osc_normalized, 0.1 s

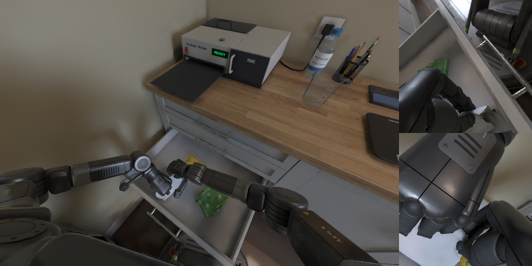R 380 234 597, 7 17 -98, 35 92 19, 0, tips 17 44 123, 20 60 124, 4 55 125, -13 54 122, -28 56 109. L 288 269 597, 6 17 -98, 35 92 18, 0, tips 13 -35 124, 21 -49 125, 5 -50 125, -13 -47 121, -27 -49 109. Base. Head 14 46. Camera 113 22 1323, 61 17 -78, 24 -97 -2

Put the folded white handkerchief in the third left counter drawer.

[-0.004, -0.009, -0.027, 0.017, -0.012, 0.000, 1.00, 0.000, 0.000, 0.000, 0.000, 0.000, 0.000, 0.000, 0.000, 0.000, 0.000, 0.000, 0.000, 0.000, 0.000, 0.000, -0.004, -0.006, -0.028, 0.027, -0.008, 0.000, 1.00, 0.000, 0.000, 0.000, 0.000, 0.000, 0.000, 0.000, 0.000, 0.000, 0.000, 0.000, 0.000, 0.000, 0.000, 0.000, 0.000, 0.000, 0.000, 0.000, 0.000]
